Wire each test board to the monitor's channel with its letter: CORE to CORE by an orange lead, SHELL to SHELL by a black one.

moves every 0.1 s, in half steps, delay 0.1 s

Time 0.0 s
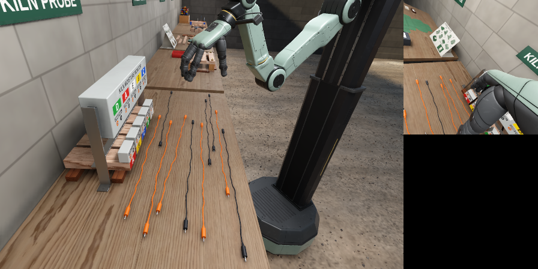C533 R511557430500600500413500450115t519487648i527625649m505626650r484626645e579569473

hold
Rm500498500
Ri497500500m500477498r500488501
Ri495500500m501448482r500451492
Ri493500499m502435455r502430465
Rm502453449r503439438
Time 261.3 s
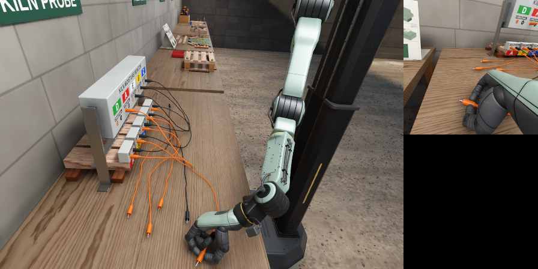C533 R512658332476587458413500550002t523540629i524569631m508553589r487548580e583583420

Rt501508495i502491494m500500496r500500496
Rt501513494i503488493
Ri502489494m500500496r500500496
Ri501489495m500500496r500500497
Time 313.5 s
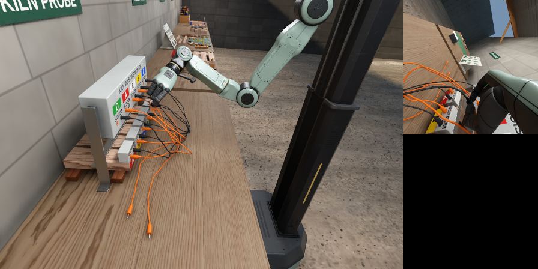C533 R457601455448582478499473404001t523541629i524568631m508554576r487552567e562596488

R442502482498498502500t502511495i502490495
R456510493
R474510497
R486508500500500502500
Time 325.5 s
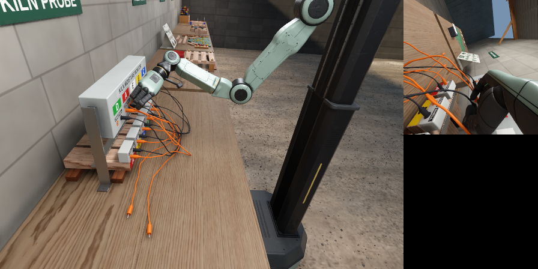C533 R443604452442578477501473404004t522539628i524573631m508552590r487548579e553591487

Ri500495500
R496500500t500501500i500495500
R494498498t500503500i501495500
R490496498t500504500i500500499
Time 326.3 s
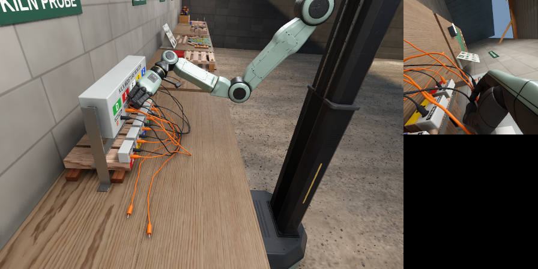C533 R441604452442578477501473404000t524543628i525568630m508552590r487548579e551590487

R478506499t501520489i504479487
R474508501m500500496r500500496
R470506501t500519490m500500496r500500497
R466502501i503482489m500500496r500500497
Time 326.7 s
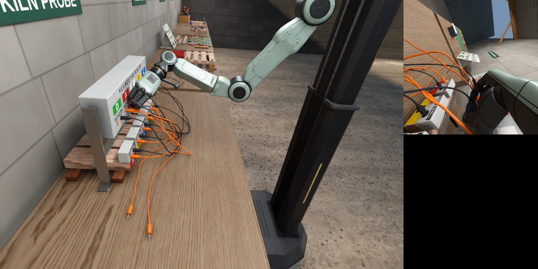C533 R441605452442578477502473404000t525545626i526565629m508552585r487549575e550589487

Rt500517492m500500496r500501497
hold
Rm500500496r500501497
hold
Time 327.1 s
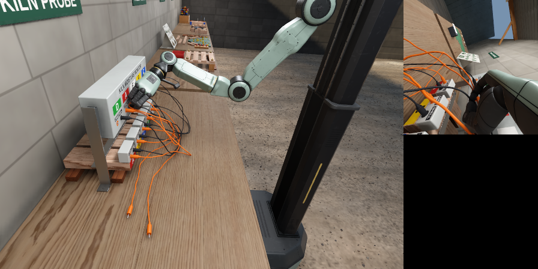C533 R440605452442578476502473404000t525545626i526565629m508552580r487549571e550589487

Rm500501497r500501497
hold
R468496503i502487494m500502498r500501498
hold
R466496503
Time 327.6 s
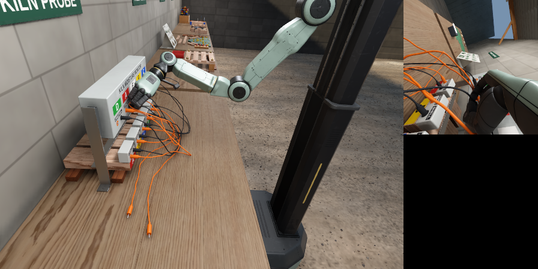C533 R440605452442578477502473404000t525546625i527560625m508553576r487551568e550589487

R464498503
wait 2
R462496501
R462494499
hold
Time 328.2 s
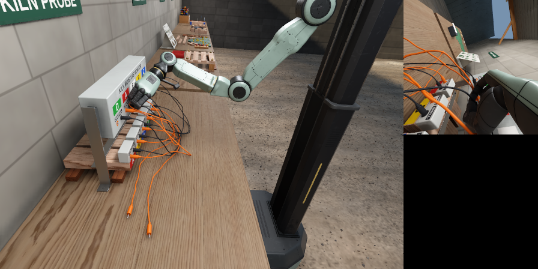C533 R440605452441578477502472404000t525546625i527560625m508554576r487551567e550589487

R460494499
R458496501
hold
hold
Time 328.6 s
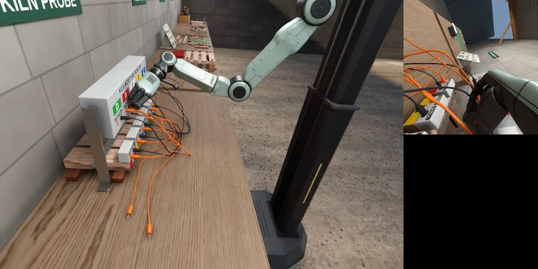C533 R440605451441578476502472404000t525546625i527560625m508554576r487551567e550589487

R468496501t500514495i501491496m500500501r500500501
R478498501t499505499i500501501m500499506r500499505
R490500500t498494503i497512505m500499510r500499506
R500500498t498490504i498517506m500501509r500496509
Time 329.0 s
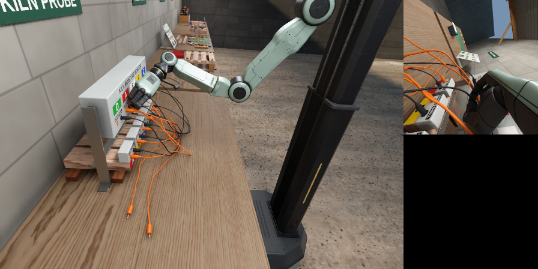C533 R440605452441577477501472404000t525546625i527561625m508553579r487550570e551590487

R502496498t497488504i497518506m500500507r500498508
R504494498t498491502i497515503m500499505
R504492496t499495501i497512502
R504492496i497507501
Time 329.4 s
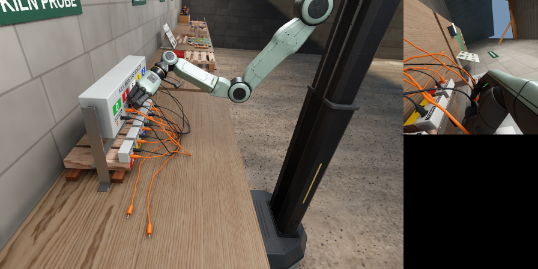C533 R441604452441578477501473404012t522535629i523579631m508552589r487548579e552590487

R508484498t500503499i500496499
R514478496498502496500t501510496i502487495m500500497r500501497
R518478486496508494500t502517492i504480491m500499496r500500496
R521482475494512490500t502518492i503482491
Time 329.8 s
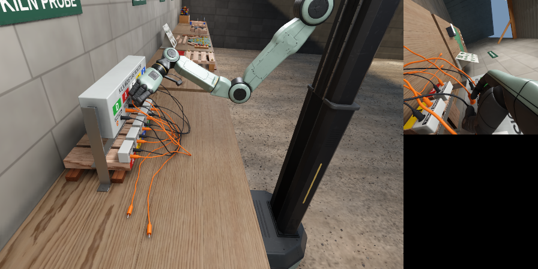C533 R443600451442579477499472404004t522539627i524573628m508552588r487549578e552591487

R521488463490518486500t501510497i501491497m500500496r500500497
R521494455486522484500t499488505i498512507m500500503r500500504
R523500451486524482500t499487505i497514507m500502504
R525498451487524480500i498512505
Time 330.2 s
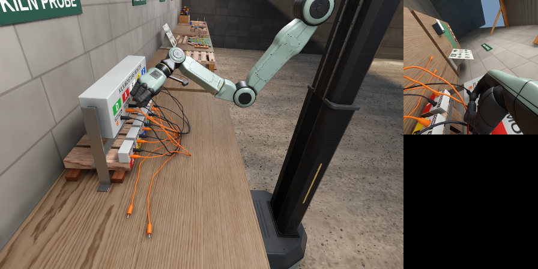C533 R448598442448583479482465408000t523544626i525569628m508551586r487548577e557594483

R525498451487524480500i499504501m500501502
R525498451487526480500
R525500451486526482500
R525502451486524482500
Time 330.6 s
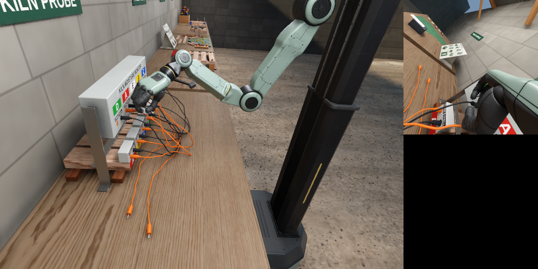C533 R454598431458589480458461418010t522536628i523577631m508553589r487548580e562596478

R525504451487524480500
R523506451487526480500
R521510451484526482500
R519514450484524482500
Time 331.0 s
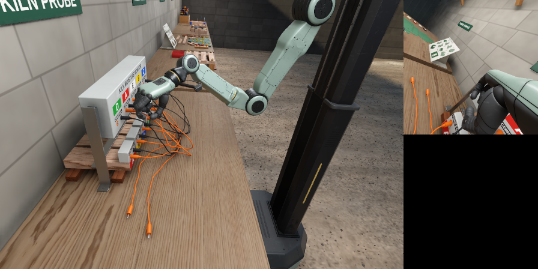C533 R460600420468592477438461432010t522536628i523577631m508553590r487548580e567598474

R517518452487524480500
R515522452487524480500
R511528450486524482500
R507532450486524482500
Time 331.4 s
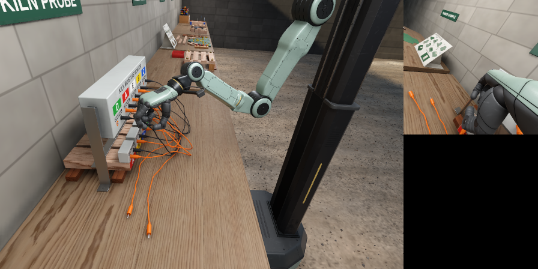C533 R464604409477593472421466449010t522536628i523577631m508553590r487548580e571599470

R503538452487526480500
R499544452487526480500
R495552452487524480500
R489558452486524482500
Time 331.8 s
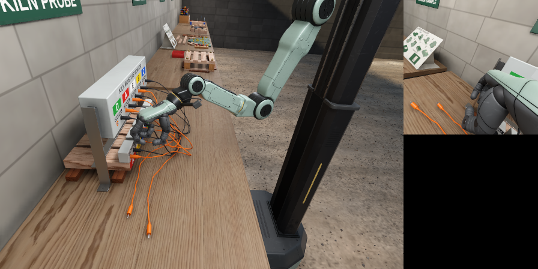C533 R465613398486593466408475469010t522536628i523577631m508553590r487548580e572599466

R483566454486526482500
R479572453486526482500
R473578455486524482500
R469580457488522484500
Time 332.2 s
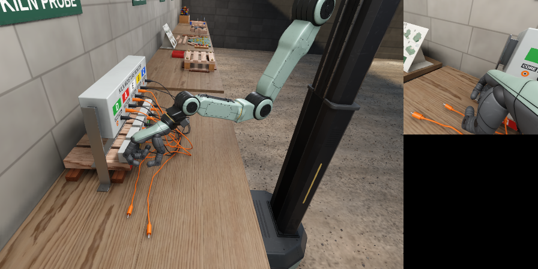C533 R461629387493591459401488489010t522536628i523577631m508553590r487548580e569597461

R469576463490520486500
R473564469490516488500
R481546479492512492500
R488528490496508496500
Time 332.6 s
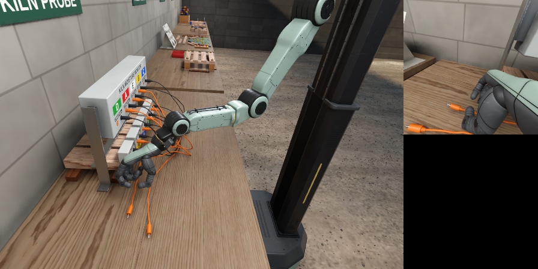C533 R455644379497588453400499503010t522536628i523577631m508553590r487548580e561591454

R494512496
hold
hold
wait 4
R500508492500498500500
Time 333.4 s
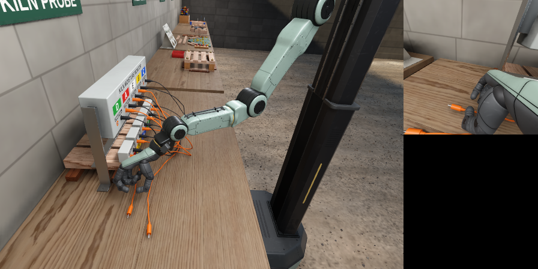C533 R454647378497588452400500506010t522536628i523577631m508553590r487548580e559590452

R499520480500496500500
R497532466500494500500
R497540458500494500500
R497538468500496500500
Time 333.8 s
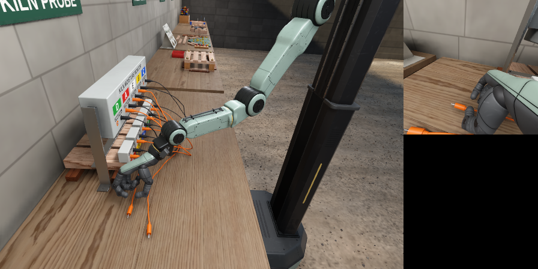C533 R454651373499588452400500503010t522536628i523577631m508553590r487548580e556587450

R498532482500496500500t500502500i500498500
R500522494t500505500i501495500
R500512500
R500506500i501495500
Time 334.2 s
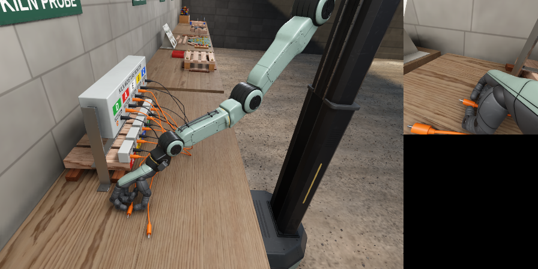C533 R453658368500588452400500500007t522538628i524575631m508553590r487548580e551582445

Ri500495500
Ri500495500
Rt500497500i500499499
Rt500504498i501494497m500500498r500500498
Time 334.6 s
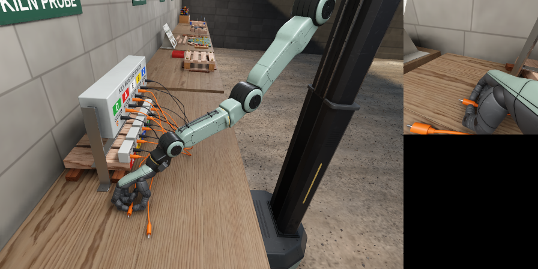C533 R453658368500588452400500500002t523540628i524570631m508553590r487548580e551581445

Rt501510496i502489495m500499496r500500496
Rt501514494i503487493
Ri502488494m500500496r500500496
Rm500500496r500500497
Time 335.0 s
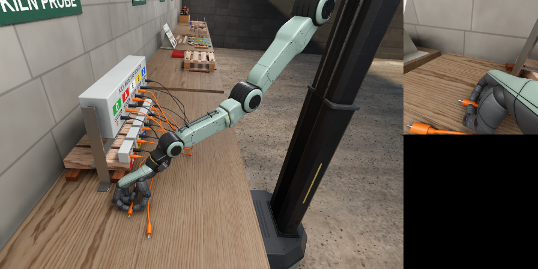C533 R453659368500588452400500500000t523541628i525567630m508552586r487548576e551581445

R500498500t501512495m500500496r500500497
R500494502t501511496i502489495m500500496r500501497
R500482502500502500500t501509496i502491495m500500496r500501497
R500468504500504500500t501505498i501495498m500500496r500501497
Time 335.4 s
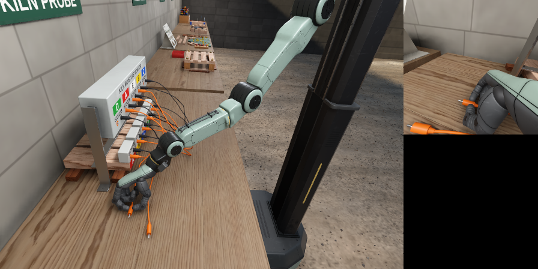C533 R453658368500588452400500500000t522541628i525567630m508552581r487549573e551582445

R502456508502508498500t501504498i501496498m500500497r500501497
R502452514504514496500m500501497r500501497
R499450520504522496500i501495497r500501498
R501452528506528494500t501506498i501494497m500502499r500502499
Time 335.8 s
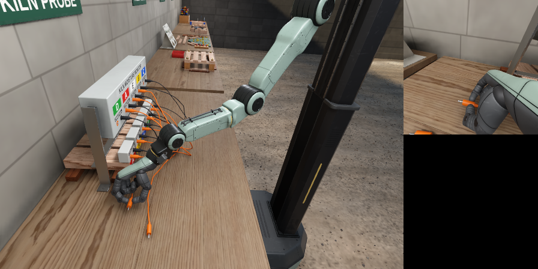C533 R453649370498588453400501507000t523541628i525567631m508552577r487550569e555585447

R501452532508532494500t501507497i501493496
R501454534508532496500t501508497i501492496
R501456534508532496500t501509496i502491495
R501456534508534496500t501510496
